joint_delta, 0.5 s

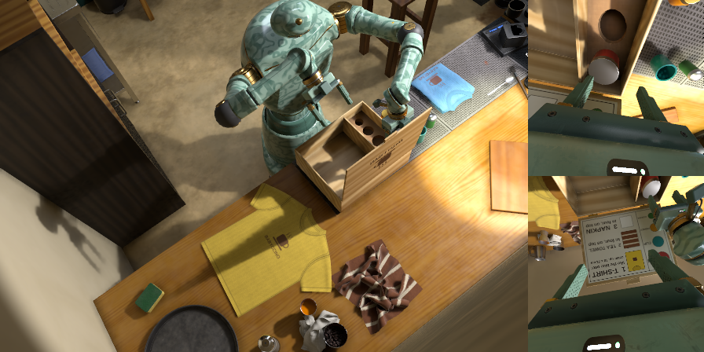R joints 144 37 -84 117 -128 109 -140, 500 -114 398, 74 9 -67, -11 99 1, 109. L joints 117 20 -95 79 -121 104 -154, 617 88 171, 21 0 -98, 0 100 0, 77. Torso joints 219. Base. Camera 1142 -649 1650, -43 15 -89, 58 80 -15

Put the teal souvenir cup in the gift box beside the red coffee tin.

R500499500500500500500500 L509633480571510484445499 B500500500
